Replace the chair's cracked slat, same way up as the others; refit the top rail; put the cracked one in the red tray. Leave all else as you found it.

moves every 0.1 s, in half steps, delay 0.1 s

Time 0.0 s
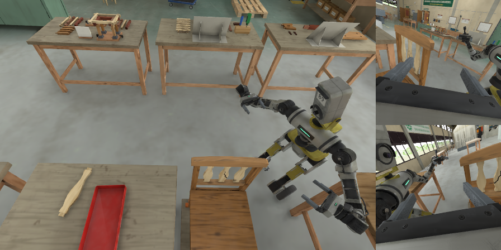C550 R624715470536507407407512465110e653760542 L661720341436507576576501565110e745761327

hold
R500496500 L500496500
R500488500e500488500 L500488500e500488500
R500478500e500478500 L500478500e500478500
R500468500e500468500 L500468500e500468500
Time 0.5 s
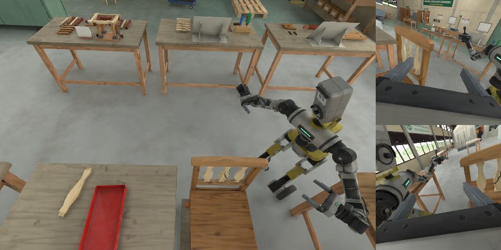C550 R624712470536507407407512465110e653758542 L661717341436507576576501565110e745759327

R500460500e498460499 L500460500e500460500
R500450500e498452501 L500450500e499454498
R500452500e498454501 L500452500e499454498
R500454500e498456501 L500454500e499456498
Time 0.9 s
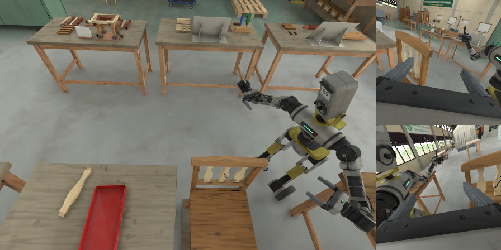C550 R624702470536507407407512465110e652748543 L661707341436507576576501565110e745749327

R500460500e500462500 L500460500e500460500
R500462500e500462500 L500462500e500462500
R500464500e500464500 L500464500e500462500
R500464500e502464501 L500464500e500464500
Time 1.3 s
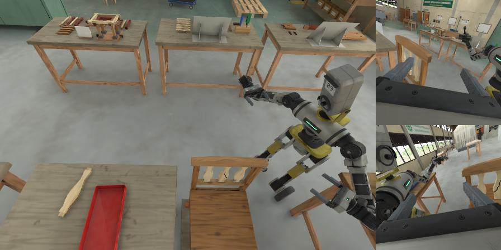C550 R624693470536507407407512465110e652739543 L661698341436507576576501565110e745741327

R500464500e502464499 L500464500e499464502
R500458500e500460500 L500458500e500460500
R500460500e500460500 L500460500e500460500
R500462500e500460500 L500460500e500460500
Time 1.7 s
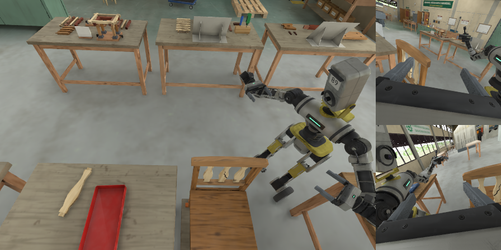C550 R624684470536507407407512465110e652730543 L661690341436507576576501565110e745732327

R500462500e500462500 L500462500e500460500
R500462500e500462500 L500462500e500462500
R500462500e500462500 L500464500e500462500
R500462500e500462500 L500462500e500462500
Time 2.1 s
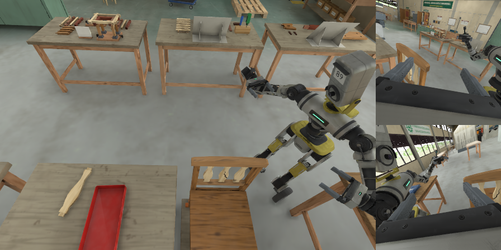C550 R624676470536507407407512465110e652722543 L661681341436507576576501565110e745723327

R500462500e500462500 L500462500e500462500
R500464500e501462498 L500462500e500462500
R500466500e502464499 L500466500e501464502
R500474500e507468498 L500474500e502468507
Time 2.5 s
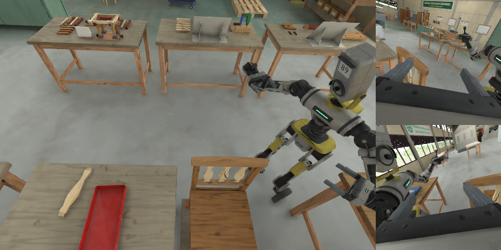C550 R624668470536507407407512465110e652714542 L661673341436507576576501565110e745715327

R500484500e505480497 L500484500e501480504
hold
hold
hold
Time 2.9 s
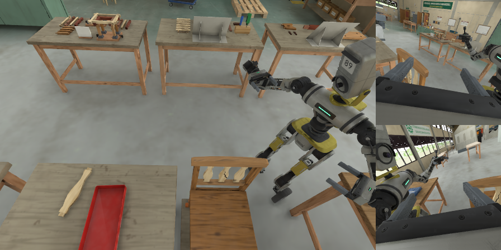C550 R624666470536507407407512465110e653711542 L661671341436507576576501565110e745713328

hold
R500498500
B501500502
B504500513
B510500530
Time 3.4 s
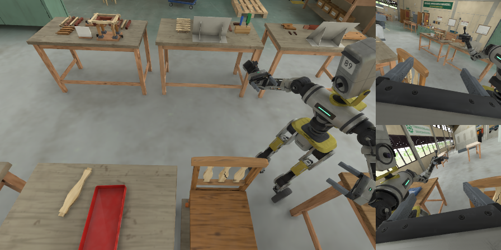C550 R623666468537507407408512464110e651711541 L662671340434507575575501566110e747713328

L501500496 B515501547
R499500496 B519501558
B520501562
B519501558
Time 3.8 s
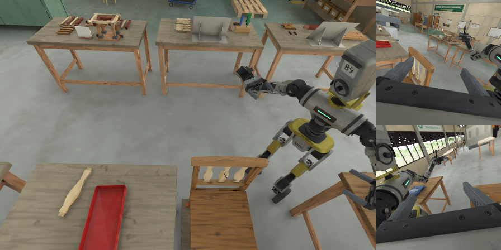C550 R614666448552507415415512449110e629711524 L674671328423507563564501577110e759713330

B516501549
B511500534
R499500502 B505500516
R499500504 L499498504
